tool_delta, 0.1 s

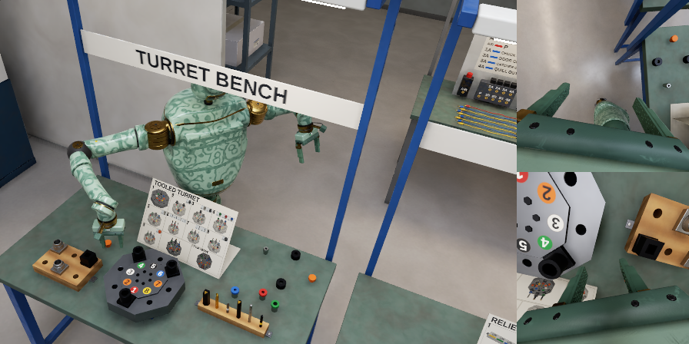R -481 1350 1176, 0 100 -1, -100 0 -9, 56. L 316 1181 1614, 25 94 -21, -67 1 -74, 110. Base. Camera 1511, 4 63 78, 100 -7 0

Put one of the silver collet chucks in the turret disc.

R480554504499499512500 B500500500
